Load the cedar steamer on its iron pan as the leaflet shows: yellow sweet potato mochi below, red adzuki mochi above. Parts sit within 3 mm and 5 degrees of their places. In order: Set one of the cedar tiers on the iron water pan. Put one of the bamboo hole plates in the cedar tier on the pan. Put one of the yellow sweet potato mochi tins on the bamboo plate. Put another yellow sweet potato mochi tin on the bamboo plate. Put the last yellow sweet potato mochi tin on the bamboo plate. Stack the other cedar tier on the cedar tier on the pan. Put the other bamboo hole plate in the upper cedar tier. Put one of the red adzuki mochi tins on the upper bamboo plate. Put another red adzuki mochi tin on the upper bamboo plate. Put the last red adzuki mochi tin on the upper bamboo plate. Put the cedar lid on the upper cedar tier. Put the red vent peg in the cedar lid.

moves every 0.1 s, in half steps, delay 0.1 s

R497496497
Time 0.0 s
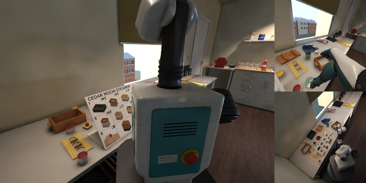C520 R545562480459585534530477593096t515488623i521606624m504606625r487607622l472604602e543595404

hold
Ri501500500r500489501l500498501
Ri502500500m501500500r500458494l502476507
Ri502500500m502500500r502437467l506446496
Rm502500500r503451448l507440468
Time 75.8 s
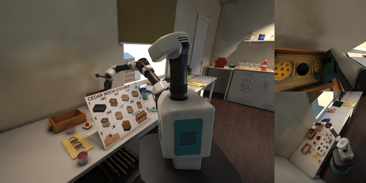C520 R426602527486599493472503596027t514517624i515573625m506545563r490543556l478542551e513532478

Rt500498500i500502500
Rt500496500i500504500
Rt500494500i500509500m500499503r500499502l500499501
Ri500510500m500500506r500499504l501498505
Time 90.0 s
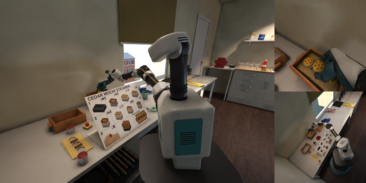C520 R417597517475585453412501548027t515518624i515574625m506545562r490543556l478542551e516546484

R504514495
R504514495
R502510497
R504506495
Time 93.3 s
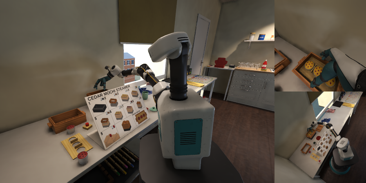C520 R416588517475584452412501548096t515489623i523604625m506596626r490540566l479539559e516543483

hold
Rm500502500
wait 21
R504494495t500502501i500499501m500499500
R498490489505496504500t500517502i500488501m500488500
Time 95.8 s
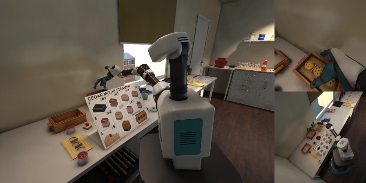C520 R416588517475585452412501548096t515488623i523604625m506607625r490540566l479539559e516543483

R491484478512490507500
R482478467520482513500t500512501i500489500m500489500
R477472461524478515500t500504500i500491500m500488500
R473472455527474517500t500500498i500491500m500488500
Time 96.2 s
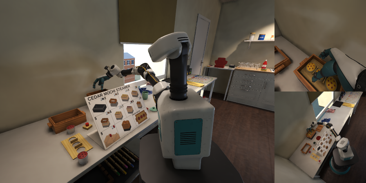C520 R414586513474587458409493540072t515505627i523590626m506593626r490540566l479539559e516542483

R473474453527474517500t500501498i500497500m500495500
R472478450529472519500t500507499i500497499m500496500
R472480450527472517500t500502500i500499500
R474482451527470517500t500510500i500493500m500491499r500501498l500500498
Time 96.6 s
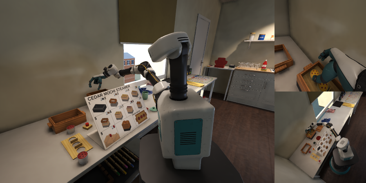C520 R408582506471591469405477521060t515508625i523583625m506584626r490540566l479539559e517539482

R474484451525470516500t500502500i500499500m500498500r500501500l500499500
R475488449525468516500t501513499i500494499m500495499r500500499l500500499
R475492449526468515500t500499500i500502500m500504500r500500501l500500501
R478494446526468515500m500503500
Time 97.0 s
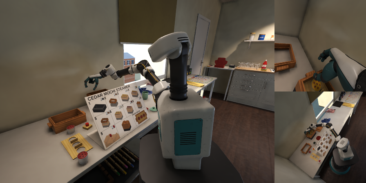C520 R402580497467592478406465497046t516517624i523578625m506578625r490540565l479539559e514536480

R478494446526468515500
R481496441526468515500
R482502437526466515500
R485508429526468515500
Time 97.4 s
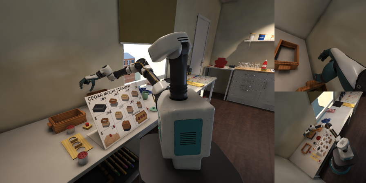C520 R397580487462592487413460472054t515512625i523581626m506582625r490541566l479539559e511533477

R488514422525468513500
R493522408526468515500
R499534400526468515500
R508550402525472513500
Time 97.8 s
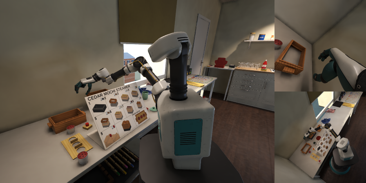C520 R395584473456589494425459448055t515512625i523581626m506582625r490541566l479539559e508529474

R515564416520478510500
R520568443514486505500
R520562470508492503500
R514538491
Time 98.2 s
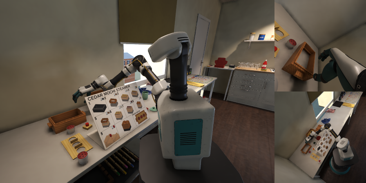C520 R397596459452588498435463434055t515512625i523581626m506582625r490541566l479539559e507527472

hold
hold
hold
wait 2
R500496497
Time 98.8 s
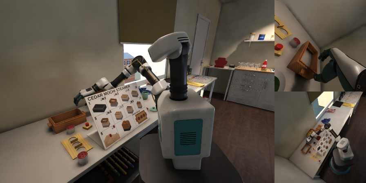C520 R398599459451587498436463433055t515512625i523581626m506582625r490541566l479539559e506528472

hold
hold
hold
R502510497
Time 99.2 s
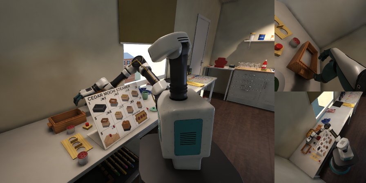C520 R398599459451587498436463433055t515512625i523581626m506582625r490541566l479539559e506528472

R502524497
R502544497
R502550497
R502552497
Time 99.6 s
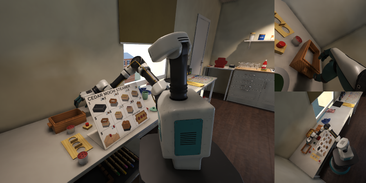C520 R398605459451587498436462433055t515512625i523581626m506582625r490541566l479539559e504528471

R502546497
R502538497
R502528497
R502514497
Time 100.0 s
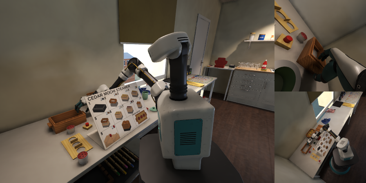C520 R398614458451587498436463433055t515512625i523581626m506582625r490541566l479539559e498531470

hold
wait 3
Rt501508500i498494500m498492500
Rt502517500i499495501m497495502
Rt502515500i500495501m498494502
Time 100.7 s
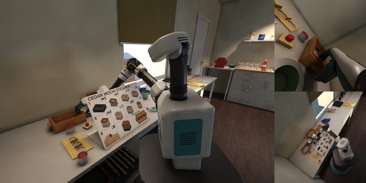C520 R398616458451587498436463433052t515513625i523580626m506580625r490541566l479539559e497531469

Ri500495501m499494502
Rt501506499i500495501m500494501
Rt500507498i500494500m500493500
Rt500508498i499493500m500492499
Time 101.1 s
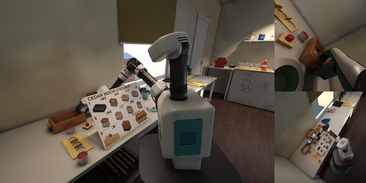C520 R398616458451587498436463433031t517527625i522573627m503573628r490541566l479539559e497531469

Rt500509498i499492500m500491499
Rt500510498
Rt500511497i499491498
Rt500512497i499491498
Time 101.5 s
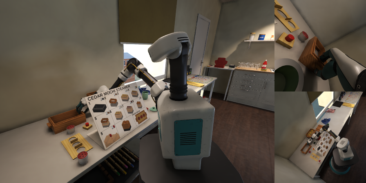C520 R398616458451587498436463433028t516527625i522569628m503571629r490541566l479539559e497531469

Rt500514497
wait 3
R502498497
hold
hold
R504480498
R504462498
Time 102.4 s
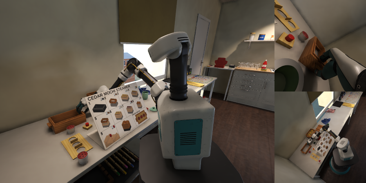C520 R398616458451587498436463433028t516527625i521568628m503571629r490541566l479539559e497531469

R504438498
R502434497
R502448497
R502474497499500502500
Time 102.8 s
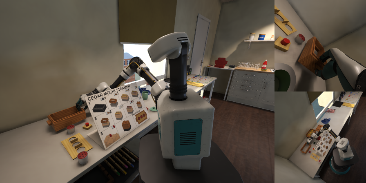C520 R398607459452587498436463433028t515527625i521568628m503571629r490541566l479539559e502529471

hold
hold
hold
R503476510498496503500
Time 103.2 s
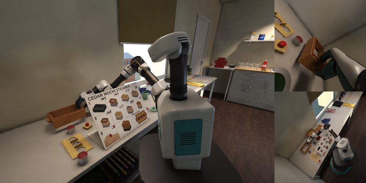C520 R398605458451587498436463433028t515527625i521568628m503571629r490541566l479539559e504528472

R504456525498494503500
R507432545498490503500
R510422554498488503500
R511412563496486502500
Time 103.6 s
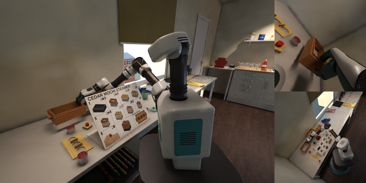C520 R398598463450587496438462431028t515527625i521568628m503571629r490541566l479539559e507531475

R511408566497484500500
R511410563497484500500
R511420553497486500500
R507448530
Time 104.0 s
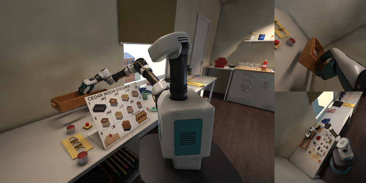C520 R400582475451586490446460426028t515527625i521568628m503571629r490541566l479539559e508532476

R504474511
R503492500
hold
hold
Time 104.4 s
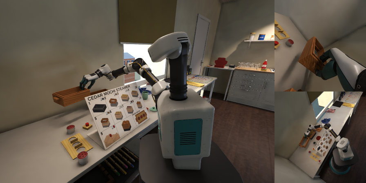C520 R400576479451586488448460425028t515527625i521568628m503571629r490541566l479539559e506532475

B499498498
B498491493
B496481484
B493471476
